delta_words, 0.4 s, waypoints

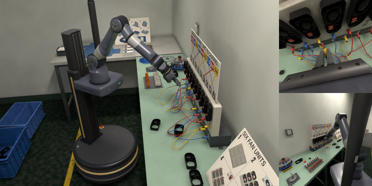R 213 788 1482, 63 77 3, 4 0 -100, 10. Base. Camera 956, -3 49 87, 100 6 0

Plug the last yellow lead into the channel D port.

R right 14 down 72 near 7 tipaway 0 close 10 B500500500
